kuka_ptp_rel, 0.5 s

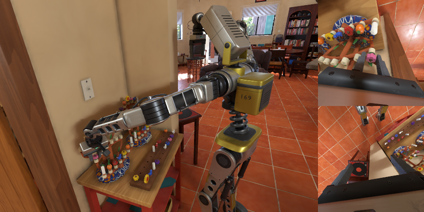R joints 151 27 -108 93 -36 101 -118, 327 -97 1329, 0 0 -100, 0 100 0, 110. L joints 80 90 -104 66 116 -48 -39, 392 644 930, 42 -4 -91, 9 100 0, 31. Torso joints 476. Base. Camera -334 864 1456, 68 -62 -38, -69 -72 -6

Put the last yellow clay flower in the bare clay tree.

L: PTP_REL {A1 1.56, A2 5.25, A3 3.03, A4 6.55, A5 -5.36, A6 -3.30, A7 3.91}
L: GRIP(30.8)
